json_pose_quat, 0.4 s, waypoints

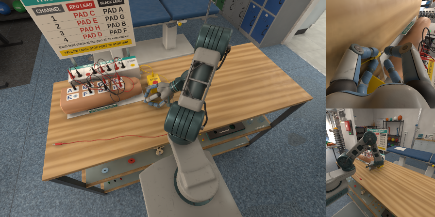R 530 54 845, 24 77 -60, 80 20 57, 26, tips 0 -21 156, 26 0 157, 0 25 158, -22 0 156. Base. Head -18 56. Camera 6 141 1527, 53 -17 -83, -31 -95 0
{"arm": {"position": [0.530, 0.054, 0.845], "rotation": [0.107, -0.459, -0.767, -0.436], "gripper": 0.026, "thumb": [0.000, -0.021, 0.156], "index": [0.026, 0.000, 0.157], "middle": [0.000, 0.025, 0.158], "ring": [-0.022, 0.000, 0.156]}, "base": [0.000, 0.000, 0.000], "head": [-0.316, 0.975]}

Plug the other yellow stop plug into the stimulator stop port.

{"arm": {"position": [0.530, 0.055, 0.837], "rotation": [0.108, -0.459, -0.767, -0.435], "gripper": 0.018, "thumb": [0.000, -0.019, 0.157], "index": [0.020, 0.000, 0.157], "middle": [0.000, 0.018, 0.157]}, "head": [-0.314, 0.974]}
